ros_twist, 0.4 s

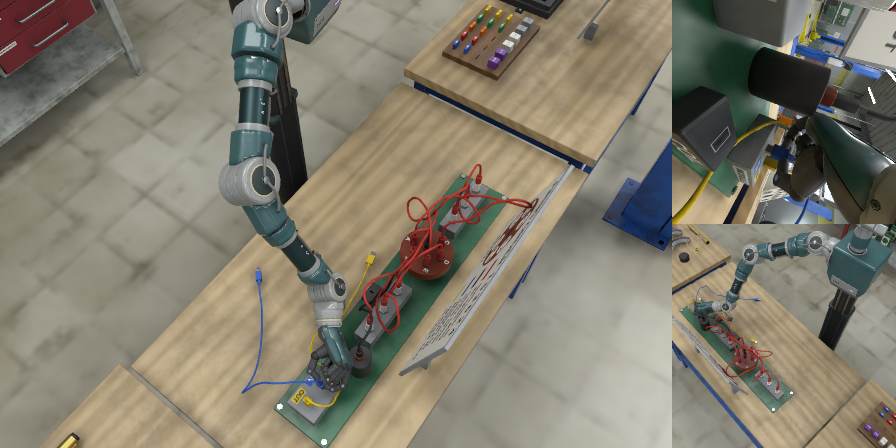R 443 -664 872, -15 -90 -42, 99 -15 -3, 6, tips 17 32 106, 20 60 109, 6 46 62, -10 43 56, -22 42 51. Base. Camera 720 -950 2181, -29 44 -85, 87 49 -5

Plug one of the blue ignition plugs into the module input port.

twist: {linear: {x: -0.006, y: 0.005, z: -0.030}, angular: {x: 0.08, y: -0.22, z: -0.02}}
gripper: {position: 0.000}
thumb: {thumb_x: 0.001, thumb_y: 0.004, thumb_z: -0.001}
index: {index_x: 0.001, index_y: -0.003, index_z: -0.002}
middle: {middle_x: 0.000, middle_y: 0.000, middle_z: 0.000}
ring: {ring_x: 0.000, ring_y: 0.000, ring_z: 0.000}
little: {little_x: 0.000, little_y: 0.000, little_z: 0.000}
cmd_vel: {linear: {x: 0.000, y: 0.000}, angular: {z: 0.000}}
